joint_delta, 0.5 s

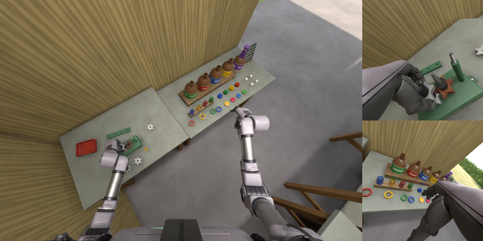R joints 5 15 100 13 -68 3, 514 -351 219, 0 0 -100, 100 0 0, 96, tips 15 -12 123, 26 105 124, 5 106 125, -16 106 122, -40 102 103. L joints -21 17 98 -12 -50 51, 348 420 105, 0 0 -100, -82 -57 0, 40, tips 15 -20 124, 23 -75 125, 5 -76 125, -13 -70 122, -33 -71 110. Torso joints 706. Base. Camera 216 0 954, 36 0 -93, 0 -100 0

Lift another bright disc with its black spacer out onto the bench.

R500499500499500500500 L464577663563367514485t501485497i499509498m500508498r500502500l500502500 B500500500
